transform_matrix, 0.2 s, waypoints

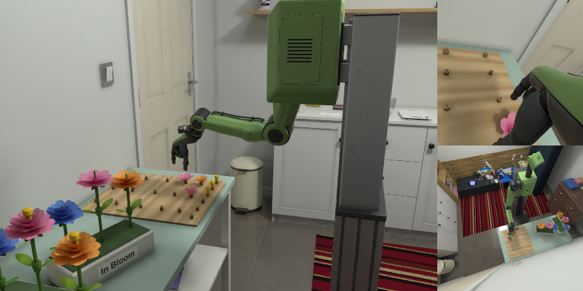R 561 -302 109, 6 12 -99, 81 -59 -2, 51, tips 15 2 125, 15 92 126, 6 43 74, -10 40 66. Base. Camera -67 1012 643, 32 -90 -30, -94 -33 -1
matrix: 0.582 0.810 0.064 0.561 0.802 -0.586 0.118 -0.302 0.133 -0.017 -0.991 0.109; gripper: 0.051; thumb: 0.015 0.002 0.125; index: 0.015 0.092 0.126; middle: 0.006 0.043 0.074; ring: -0.010 0.040 0.066
base: 0.000 0.000 0.000

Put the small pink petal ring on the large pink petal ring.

matrix: 0.647 0.757 0.097 0.551 0.746 -0.654 0.124 -0.328 0.157 -0.007 -0.987 0.096; thumb: 0.015 0.001 0.125; middle: 0.006 0.043 0.075
